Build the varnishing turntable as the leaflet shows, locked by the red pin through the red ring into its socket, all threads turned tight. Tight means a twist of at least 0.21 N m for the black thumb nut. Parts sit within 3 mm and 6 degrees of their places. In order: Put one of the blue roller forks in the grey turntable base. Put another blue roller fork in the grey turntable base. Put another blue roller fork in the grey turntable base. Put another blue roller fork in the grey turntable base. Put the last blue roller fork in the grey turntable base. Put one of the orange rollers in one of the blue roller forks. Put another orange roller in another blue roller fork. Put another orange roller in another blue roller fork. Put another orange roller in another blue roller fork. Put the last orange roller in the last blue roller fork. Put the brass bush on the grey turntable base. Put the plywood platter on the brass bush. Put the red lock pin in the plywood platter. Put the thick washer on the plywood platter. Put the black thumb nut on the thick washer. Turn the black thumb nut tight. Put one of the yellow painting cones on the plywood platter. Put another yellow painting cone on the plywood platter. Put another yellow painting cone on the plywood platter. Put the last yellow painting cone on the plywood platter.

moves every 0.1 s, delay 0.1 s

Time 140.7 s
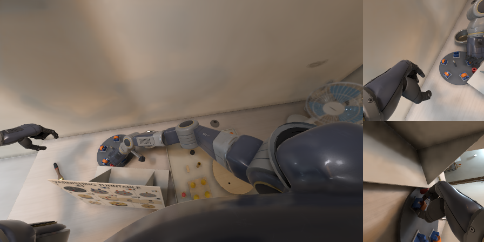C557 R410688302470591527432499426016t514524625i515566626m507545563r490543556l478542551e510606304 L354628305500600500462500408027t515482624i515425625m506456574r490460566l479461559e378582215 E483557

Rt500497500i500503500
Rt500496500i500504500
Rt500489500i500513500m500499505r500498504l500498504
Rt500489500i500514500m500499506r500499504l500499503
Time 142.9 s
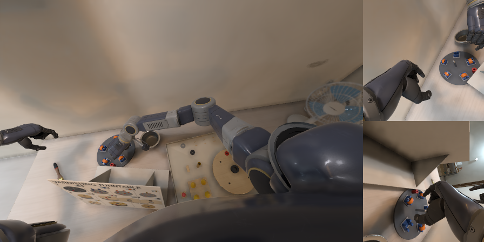C557 R428661307474594522439502421038t515511625i515583626m507544574r490541566l479539559e532593325 L354628305500600500462500408027t515482624i515425625m506456574r490460566l479461559e378582215 E483557

R562494515497491491500e541495510
R562498515497491491500e538496506
R561500515497490491500e536496503
R561502514497490491500e534495501
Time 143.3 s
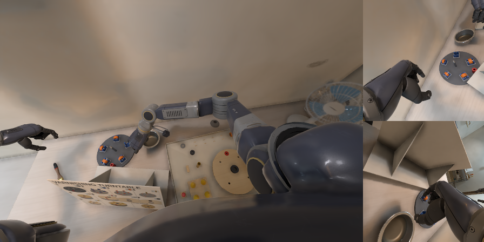C557 R454658313483597516450505414038t515511625i515583626m507544574r490541566l479539559e550591328 L353628305500600500462500408027t515482624i515425625m506456574r490460566l479461559e378582215 E483557

R561504514498491491500e532494500
R562506515499491491500e531493499
R561507515499491491500e529493498
R561508515499491491500e526493497
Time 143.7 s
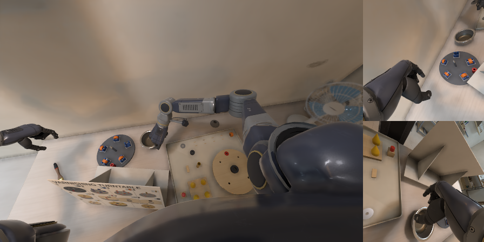C557 R481661320494599512463509408038t515511625i515583626m507544574r490541566l479539559e565588327 L353628305500600500462500408027t515482624i515425625m506456574r490460566l479461559e378582215 E483557

R561508514499491491500e525492496
R561509514499491491500e523491496
R560510514500491491500e521491496
R560511515500491491500e519492495
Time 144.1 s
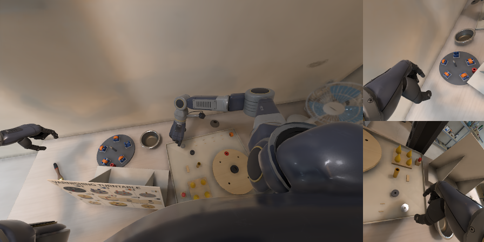C557 R507664326506599511477512404038t515511625i515583626m507544574r490541566l479539559e576584325 L353628305500600500462500408027t515482624i515425625m506456574r490460566l479461559e378582215 E483557

R560512514501490491500e518492494
R560512514501491491500e517492494
R560512514501491492500e516492494
R560513514502491492500e515492494
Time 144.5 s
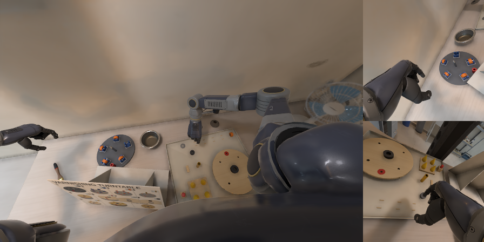C557 R533670332516598514492515402038t515511625i515583626m507544574r490541566l479539559e585581322 L353628305500600500462500408027t515482624i515425625m506456574r490460566l479461559e378582215 E483557

R560513514502491491500e514492494
R560513513502492491500e512495494
R559514513503492492500e512496493
R558514513503491492500e510498493
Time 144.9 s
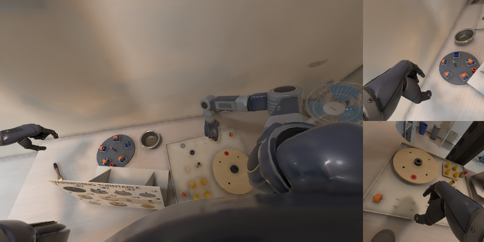C557 R560675339526595520507518402038t515511625i515583626m507544574r490541566l479539559e591578319 L353628305500600500462500408027t515482624i515425625m506456574r490460566l479461559e378582215 E483557

R556513512503492492500e510504491
R548512510503493494500e511509488
R538510507503494495500
R527507505502496496500
